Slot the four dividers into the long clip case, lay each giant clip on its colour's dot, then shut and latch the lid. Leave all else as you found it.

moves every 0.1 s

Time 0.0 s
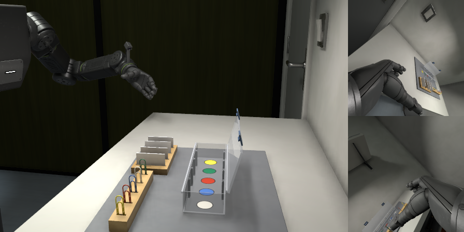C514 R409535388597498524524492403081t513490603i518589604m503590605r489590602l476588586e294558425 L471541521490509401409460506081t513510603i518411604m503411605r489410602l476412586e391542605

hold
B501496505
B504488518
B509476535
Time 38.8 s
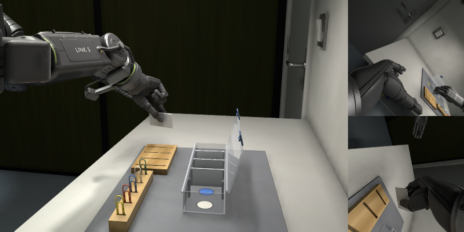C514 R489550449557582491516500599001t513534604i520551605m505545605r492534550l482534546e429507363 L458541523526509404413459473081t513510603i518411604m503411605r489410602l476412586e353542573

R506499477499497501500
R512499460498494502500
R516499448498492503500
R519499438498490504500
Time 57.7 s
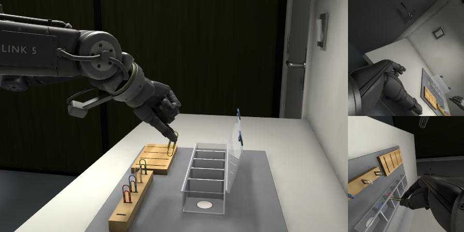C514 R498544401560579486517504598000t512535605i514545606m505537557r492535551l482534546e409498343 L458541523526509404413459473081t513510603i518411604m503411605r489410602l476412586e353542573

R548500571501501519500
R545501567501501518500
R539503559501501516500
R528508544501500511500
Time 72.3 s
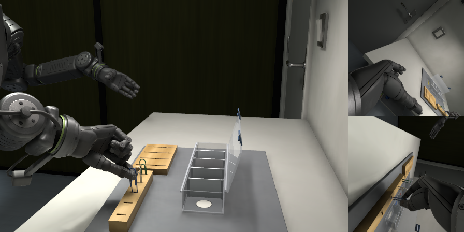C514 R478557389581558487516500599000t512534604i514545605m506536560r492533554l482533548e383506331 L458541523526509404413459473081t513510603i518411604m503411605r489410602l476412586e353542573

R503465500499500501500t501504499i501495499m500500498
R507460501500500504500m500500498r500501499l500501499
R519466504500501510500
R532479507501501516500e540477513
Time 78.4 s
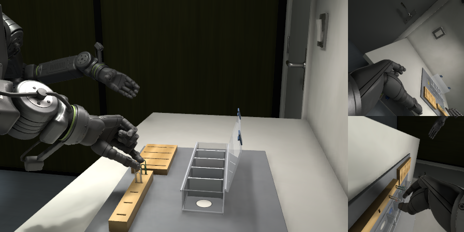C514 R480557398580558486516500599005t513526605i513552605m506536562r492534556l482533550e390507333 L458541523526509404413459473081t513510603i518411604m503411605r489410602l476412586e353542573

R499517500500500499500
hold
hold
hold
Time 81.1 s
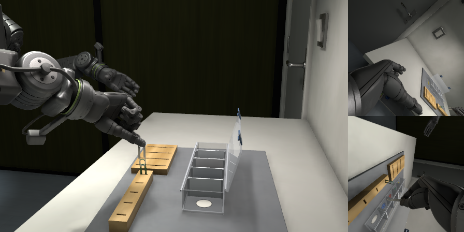C514 R482546397578561486516501599000t512535605i515542605m506536559r492534551l482534546e391499334 L458541523526509404413459473081t513510603i518411604m503411605r489410602l476412586e353542573

R541493481501502522500
R543496481502502523500t502507498i500497499m500500499e540482522
R542497482502501523500
R542498483502501523500
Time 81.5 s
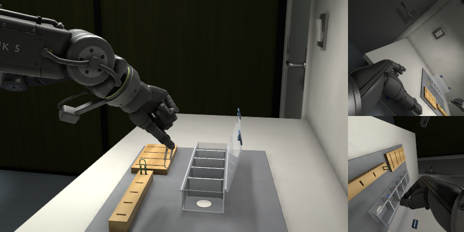C514 R497545389559580485518505598000t512535605i514542605m506537557r492535551l482534546e404492340 L458541523526509404413459473081t513510603i518411604m503411605r489410602l476412586e353542573

R541500483502501522500
R536505486502501519500
R525511490501501514500
R514513494501501508500
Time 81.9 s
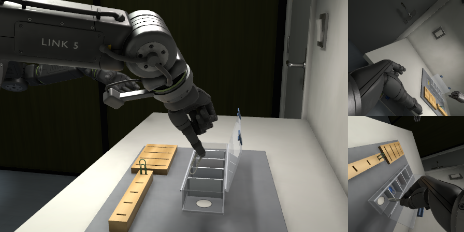C514 R508547385539591487517507598000t512535605i514542605m506537557r492535551l482534546e418494351 L458541523526509404413459473081t513510603i518411604m503411605r489410602l476412586e353542573

hold
R501504498
Rt503507498
hold
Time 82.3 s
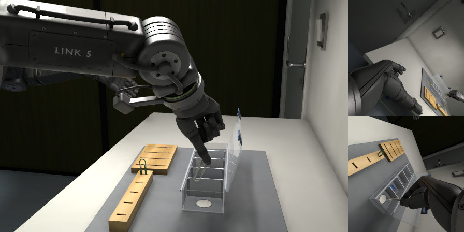C514 R510549384536592487518507598000t512535605i514542605m506537557r492535551l482534546e421496353 L458541523526509404413459473081t513510603i518411604m503411605r489410602l476412586e353542573

hold
R499510500
R499521500e504506503
R499529500e506510504
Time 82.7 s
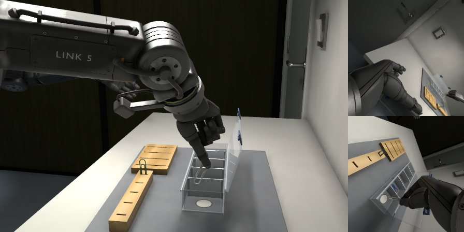C514 R510552384536592487518507598000t513535605i514542605m506537557r492535551l482534546e421497353 L458541523526509404413459473081t513510603i518411604m503411605r489410602l476412586e353542573

R500531500e505514504
R501528500e505516504
R502524500e506513505
R503519500e507511507
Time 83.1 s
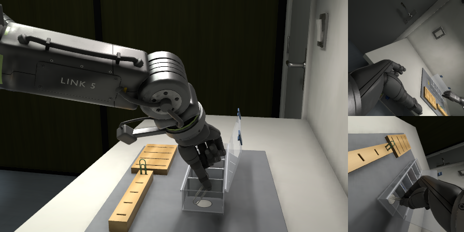C514 R510560384536592487518507598000t513535605i514542605m506537557r492535551l482534546e422501354 L458541523526509404413459473081t513510603i518411604m503411605r489410602l476412586e353542573

R502516499e506510506
R501510499
R500505499
hold
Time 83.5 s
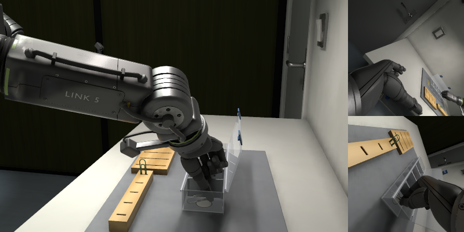C514 R511565384536592487518507598000t513535605i514542605m506537557r492535551l482534546e423503355 L458541523526509404413459473081t513510603i518411604m503411605r489410602l476412586e353542573

hold
hold
R499499500t501505498i500497499
R499498500t500502500i500499500
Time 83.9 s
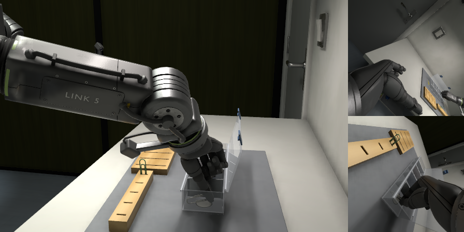C514 R511565384536592487518507598000t513535605i514542605m506537557r492535551l482534546e423503355 L458541523526509404413459473081t513510603i518411604m503411605r489410602l476412586e353542573

R499496500t500499500i500501500
R499495500t500499500i500501500
R499493500t501498499i500502500
R499490500t500498500i499503501
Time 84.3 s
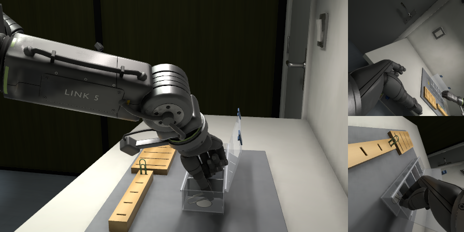C514 R511564384536592487518507598000t513533605i514543605m506537557r492535551l482534546e423503355 L458541523526509404413459473081t513510603i518411604m503411605r489410602l476412586e353542573

R499483500t500495500i499507501m500500501r500500501l500500501
R498475501t500493500i499509500m500500503r500500502l500499502
R493466504500500497500m500500504
R486462509499500494500i500504499r500500502l501499502
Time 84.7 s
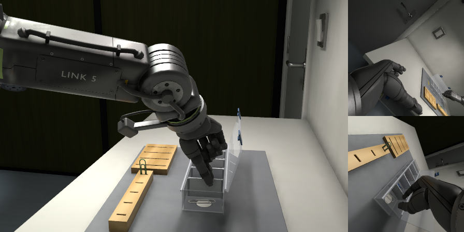C514 R511556384537592487518507598005t513526605i513552606m506537560r492535553l482533548e422500354 L458541523526509404413459473081t513510603i518411604m503411605r489410602l476412586e353542573

R475469517499499488500e472479475
R465481524499499482500m500500501r500500502l500500501e465481471
R458493529499498479500l500500501e461483471
R455498531499498477500r500499501e465488476
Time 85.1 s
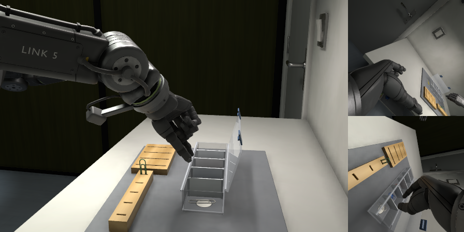C514 R501550391554582484519506598006t513526605i513552606m506537562r492535555l482533549e412493345 L458541523526509404413459473081t513510603i518411604m503411605r489410602l476412586e353542573

R455501532500498478500e468497479
R456502534501497479500e472515481
R457504534501497479500t499501500e472536480
R459507531500497479500e474545484 Le500498501
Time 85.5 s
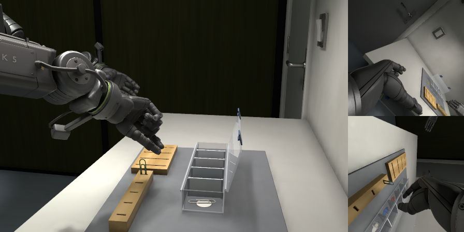C514 R488551402572568486517503599006t513526605i513552606m506537562r492534555l482533550e402496338 L458541523526509404413459473081t513510603i518411604m503411605r489410602l476412586e353542573

R469513522500498483500
R481520513500499488500
R491525506
R497526502
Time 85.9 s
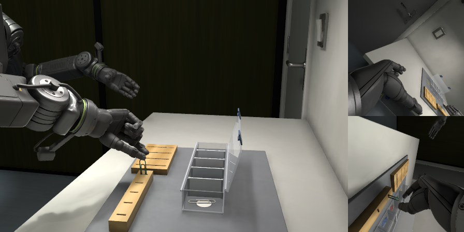C514 R482557407581558486516501599006t512526605i513552606m506537562r492534555l482533550e397508336 L458541523526509404413459473081t513510603i518411604m503411605r489410602l476412586e353541574

R499519500
R499511500
hold
hold
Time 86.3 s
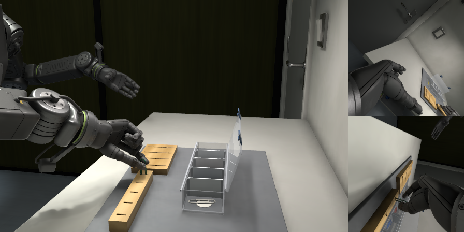C514 R482561407581557487516501599006t512526605i513552606m506537562r492534555l482533550e397511337 L458541523526509404413459473081t513510603i518411604m503411605r489410602l476412586e353541574

hold
Rt500503500i500497500m499500501
Rt500506500i500494500
Rt500506500i500493500
Rt500506499i501493499
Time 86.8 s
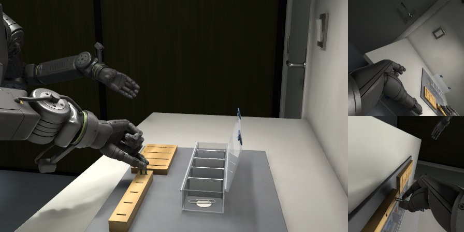C514 R482561407581557487516501599000t512531605i513548606m505537563r492534555l482533550e397511337 L458541523526509404413459473081t513510603i518411604m503411605r489410602l476412586e353541574

hold
R499494500t501506498i501495498m500500498r500500499l500500499
R499487500m501500497r500500498l500501498
R499480500r500500498
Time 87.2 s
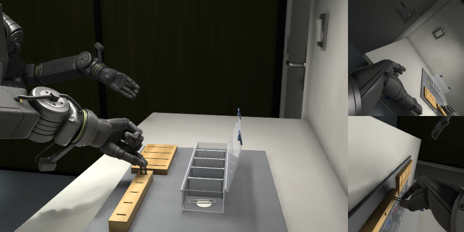C514 R482559407581557487516501599000t513533604i514543605m505537561r492534554l482533549e397510336 L458541523526509404413459473081t513510603i518411604m503411605r489410602l476412586e353541574

R499474500m500500497r500500498l500501498
R501466501500500501500t499503499
R505459503501500503500i500497499r500501498
R518465507501501509500m500500499
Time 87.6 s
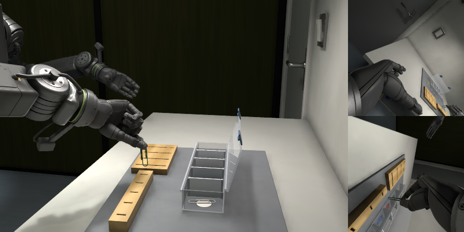C514 R482550407580558487516501599000t513534604i514543605m505537558r492534552l482534547e397505336 L458541523526509404413459473081t513510603i518411604m503411605r489410602l476412586e353541574

R531477511501501515500t500503499e537462521
R542489515501501520500e549457533
R548495516501502522500e553461541
R550497516501502523500e551473545
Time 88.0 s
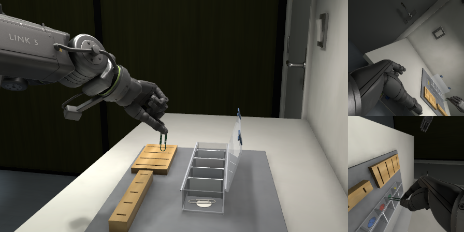C514 R492545410570570487516502599000t512534604i514543605m505537557r492535551l482534547e410492344 L458541523526509404413459473081t513510603i518411604m503411605r489410602l476412586e353541574

R550497517501502523500e550490548
R548498518502502523500
R546501519502501522500
R536507516502501518500
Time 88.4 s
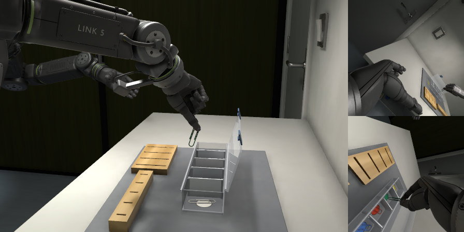C514 R510545416546587485518507598000t512534604i514543605m505537557r492535551l482534547e426491360 L458541523526509404413459473081t513510603i518411604m503411605r489410602l476412586e353541574

R524514512502500513500
R511514506
hold
hold
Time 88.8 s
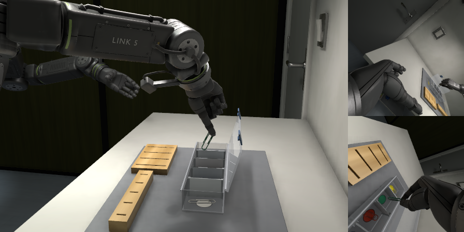C514 R516549419536592487517507598000t512534604i514543605m505537557r492535551l482534547e433496369 L458541523526509404413459473081t513510603i518411604m503411605r489410602l476412586e353541574

R499501499500501500500
hold
hold
hold
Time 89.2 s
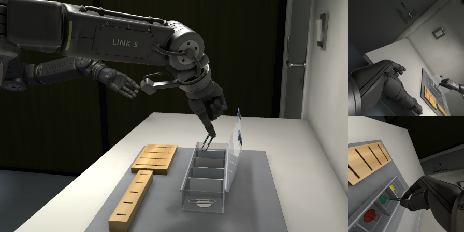C514 R516549419536592487518507598000t512534604i514543605m505537557r492535551l482534547e433496369 L458541523526509404413459473081t513510603i518411604m503411605r489410602l476412586e353541574

R498509499
R498520499
R499529499
R500532499e503516505
